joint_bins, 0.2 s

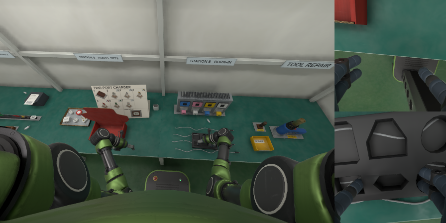R joints 23 -5 80 37 -90 65, 386 -277 20, 1 0 -100, -4 -100 0, 84, tips 0 -50 145, 12 51 146, -12 50 146. L joints 34 -18 110 35 -113 64, 299 300 128, 0 0 -100, 0 -100 0, 89, tips 0 54 145, 12 -52 146, -12 -52 146. Torso joints 785. Base. Camera 99 3 994, 50 2 -86, 5 -100 0

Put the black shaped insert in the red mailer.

128 127 133 128 125 130 136 128 133 127 128 123 128 128 124 128 128 128 128 128 128 128 180 128 128 128 128 128 128 128 128 128 128 128 128 128
